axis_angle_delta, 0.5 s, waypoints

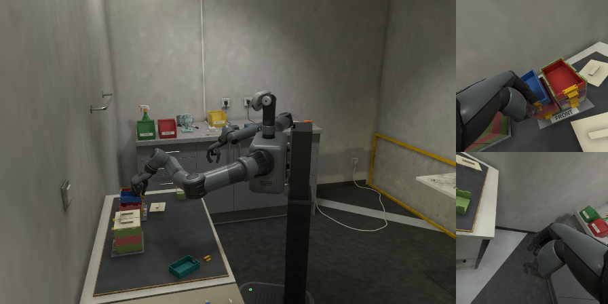R 427 -412 965, -3 1 -100, 98 -19 -3, 26, tips 17 26 123, 25 68 125, 6 68 124, -13 40 66. L 668 164 970, 3 -13 -99, -88 -47 3, 3, tips 17 -37 124, 24 -55 125, 6 -57 124, -14 -42 56. Base. Camera -80 1671 1681, 19 -94 -29, -98 -19 -1

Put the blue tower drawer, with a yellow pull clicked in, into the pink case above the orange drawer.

right position: 0.0 0.0 0.0; gripper: 2.6; thumb: 0.0 0.0 0.0; index: 0.0 0.0 -0.1; middle: 0.0 0.0 0.0; ring: 0.0 0.1 -0.1
left position: 0.0 -0.1 -1.6; rotation: 0.13 0.49 -0.86 1.4; gripper: 0.0; thumb: 0.8 -3.4 -1.7; index: -0.1 1.7 -0.7; middle: 0.0 1.3 -0.6; ring: 0.0 0.0 0.0
